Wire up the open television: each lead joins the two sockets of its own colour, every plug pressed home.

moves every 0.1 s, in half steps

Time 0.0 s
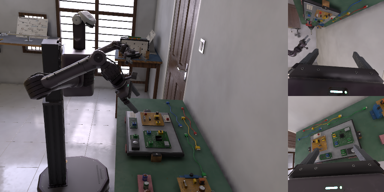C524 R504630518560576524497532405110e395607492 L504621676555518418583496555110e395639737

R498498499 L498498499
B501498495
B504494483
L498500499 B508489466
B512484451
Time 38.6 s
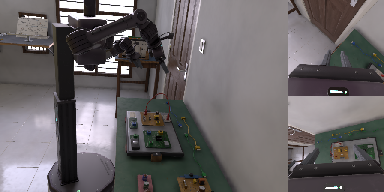C524 R539590554549581532506533406103e438557507 L507633683552582525564483425030e411638701

R548572475494530521460e560452498
R549580475489534517460e573474497
R549584475486538514471
R547588477485540512500
R547588477485542507500
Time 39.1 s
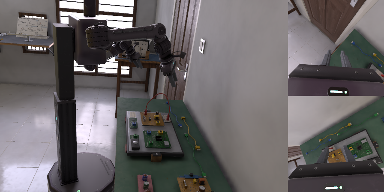C524 R553613547542590509471523407045e458551507 L507633683552582525564483425030e411639700

R547586477483542505500
R547586477482542504500
R549586477480540501500
R551584476481540499500
R549580475480540497500
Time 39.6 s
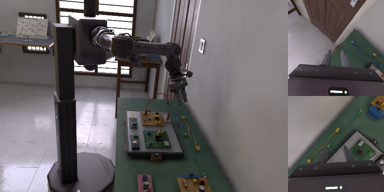C524 R567638540536591479437507423045e484561512 L507633683552582525564483425030e411639700

R549580475480538497500
R549580475479538494500
R549580475479538492500
R549580477478536490500e568566570
R546580478477534487500
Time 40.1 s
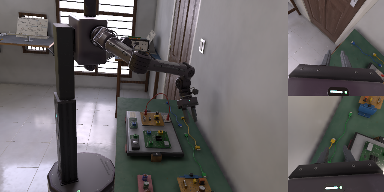C524 R581661533527583451414499449045e504580527 L507633683552582525564483425030e411639701

R541576481478532485500
R532574482479528486500
R524562485483520489500
R515548488488514491500
R507528492494508494500
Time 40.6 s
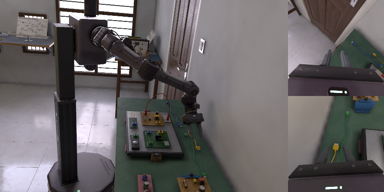C524 R590680528521571433404501471045e514594546 L507634683552582525564483425030e411639701

R502514494497504497500
R499504497
hold
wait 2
R497498501
R498502499
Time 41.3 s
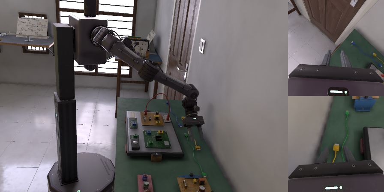C524 R591683527521570431404501472045e514596548 L507633683552582525564483425030e411639701

R499508497498500499500
R499516496497500501500
R501524492497500501500
R502528490497500501500
R502526490
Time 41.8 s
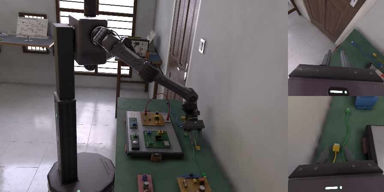C524 R591688525520569430404500473045e515599553 L507633683552582525564483425030e411639701

R500518494
R498510495
hold
R497504497500500500460
R497504497500500500460
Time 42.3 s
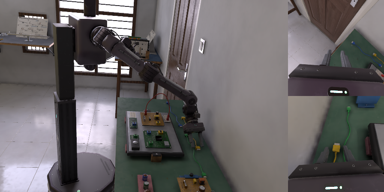C524 R592691524520568429404499473045e515601556 L507633683552582525564483425030e411638701

R497502497500500500460
hold
R502502501503500497467
hold
hold
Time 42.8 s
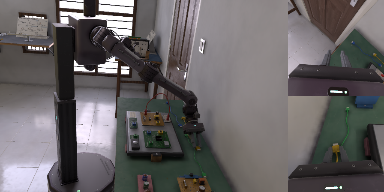C524 R591691523519568429404499473022e515601556 L507633683552582525564483425030e411638701

hold
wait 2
R503496503501500496500
R503490503503502492500
R503482499505508487500
R498472495508514479500
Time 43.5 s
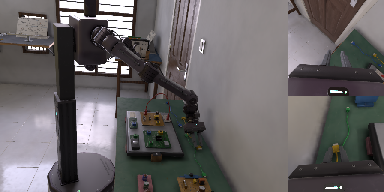C524 R593690523520569430403504476021e515600554 L507634683551582525564483425030e411639701

R492458493515520469500
R486444491522528463500
R478428490529532462500
R474416490535534462500
R469406491538536465500
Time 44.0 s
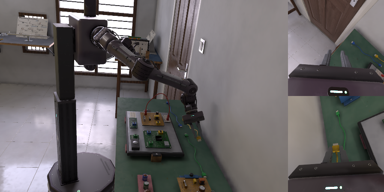C524 R588671521528577442410541511021e506590532 L507633683552582525564483425030e411639701

R465404491540536466500
R464416489539538468500
R460432488541538468500
R458448487543538469500
R456462486545536470500
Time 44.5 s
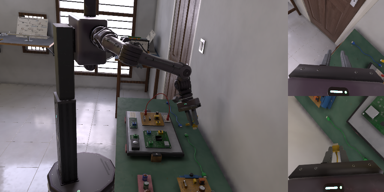C524 R580654517535585461433553553021e491568515 L507633683552582525564483425030e411639701

R451476493544534471500e439412474
R445484505546534474500
R437492522546534474500
R430498534545532476500
R429506544545530476500
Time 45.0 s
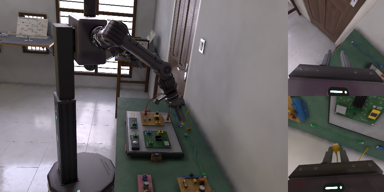C524 R562650522549586486472531591021e473546511 L507633683552582525564483425030e411639700

R429514549545530476500
R433528550542528477500
R438538548537522480500
R442550543528514481500
R449556535519506482500
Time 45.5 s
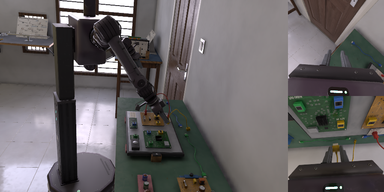C524 R545661534564577502495501600021e465542510 L507633683552582525564483425030e411639700

R460552528512500485500
R470542519506498489500
R480528514502496494500
R488514509499496496500
hold
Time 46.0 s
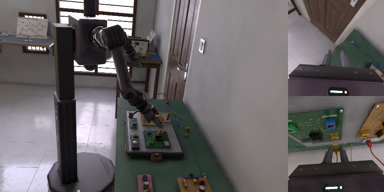C524 R539670538569572507492498600021e472550509 L507633683552582525564483425030e411639700

R496500501498500499500
hold
hold
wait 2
R497496501
hold
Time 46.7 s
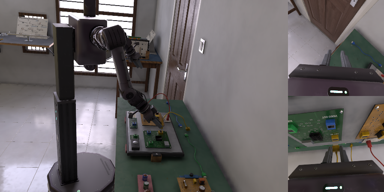C524 R539670538569572506492498600021e472550509 L507633683552582525564483425030e411639700

R497496501
hold
R497498501
hold
R497500501
R497506501
R497510501
R497510501
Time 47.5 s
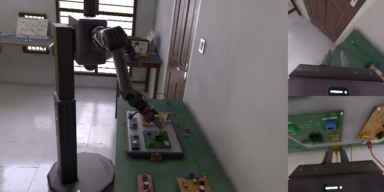C524 R539672538569572506492499600021e473551509 L507633683552582525564483425030e411639700

R497508501
R497508501
R497508501
R497510501
R496510501
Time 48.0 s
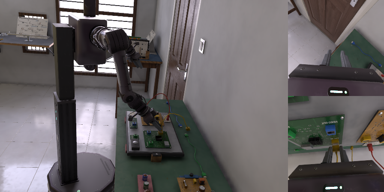C524 R539674538569572506492499600021e475554510 L507633683552582525564483425030e411639700

R496510501
R496514501
R496518501
R496522501
R496526501
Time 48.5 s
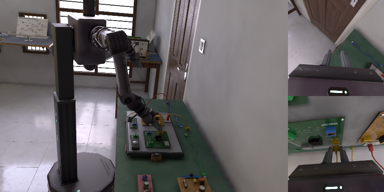C524 R539675538571570506493499600021e477556510 L506633683552582525564483425030e411638701

R496526501
hold
hold
hold
hold
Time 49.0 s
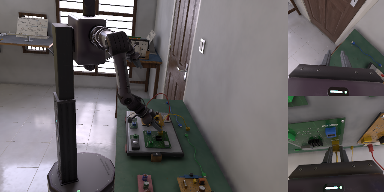C524 R539676538571570506493499600021e477556510 L506633683552582525564483425030e412638701

hold
hold
R497516501501500504500
R497512501500500500500
R497514501
R497518501
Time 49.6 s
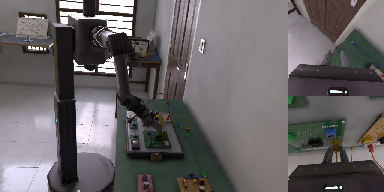C524 R539676538572569506493499600021e478557510 L507633683552582525564483425030e412639700

hold
hold
R497518501501500504500
hold
hold
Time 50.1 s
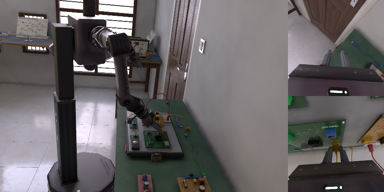C524 R539676538573568506493499600021e478558510 L506633683552582525564483425030e412638700

R497508501499500502500
R497498501500500500500
R497496501
R497494501
hold
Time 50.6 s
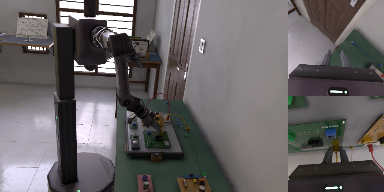C524 R539676538573568507492498600021e478557510 L507633682552582525564483425030e412639700

hold
hold
R497498501
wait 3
R496498501500500500517
hold
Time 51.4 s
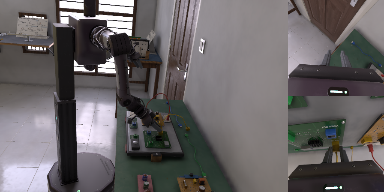C524 R539676538573568507492499600021e478557510 L507633683552582525564483425030e411639700

hold
hold
R497498501
hold
hold
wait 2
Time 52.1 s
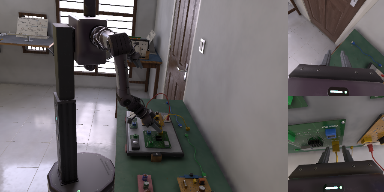C524 R539676538573568506492499600038e478557510 L507633683552582525564483425030e411639700

R492492499
R485484499
R475474499
R468466499
R468454499497496503500
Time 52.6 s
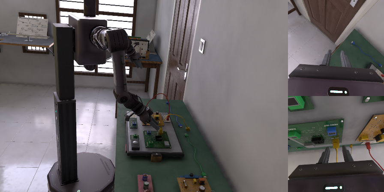C524 R536672538573568506493499600038e474552510 L507633683552582525564483425030e411639700

R475442499495492509500
R493432502490488516500
R512430507486484521506
R532438518480478525500
R547450528474476525500
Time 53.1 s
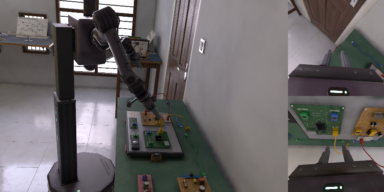C524 R536654539561579507479508597038e462532514 L507633683552582525564483425030e411639701

R560466541468474523500
R569480551465474521500
R574490559462474518500
R578494560460472515500
R573494556465474515500
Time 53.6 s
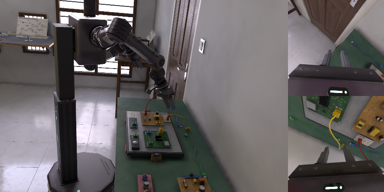C524 R555649553545589492452532582044e480547513 L507633683552582525564483425030e411639701

R564496547469480514500
R553500536474482514500
R538506529479484511500
R526510522482488508500e548570543
R521512518485488507500e545526540
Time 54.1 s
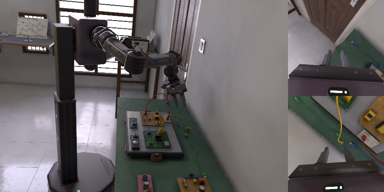C524 R569650562537591480436541566044e498579521 L507633683552582525564483425030e411639701

R523512519485488505500e545506540
R525518518483488506500e548498543
R533540521475484510500e560504562
R538562524469478514500e565520583
R532578522467476516500e558526587
